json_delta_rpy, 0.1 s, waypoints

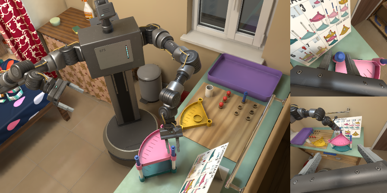R 489 -248 529, 42 74 -53, 87 -49 0, 110. L 741 147 243, 59 -10 -80, -16 -99 0, 40. Base. Camera 1391 -64 1444, -66 11 -75, 27 96 -10

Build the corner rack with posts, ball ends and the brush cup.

{"right": {"position": {"x": -0.5, "y": 0.8, "z": 0.3}}, "left": {"position": {"x": -8.0, "y": 2.0, "z": 17.6}, "rotation": {"roll": 0.0, "pitch": 0.1, "yaw": 0.4}}}
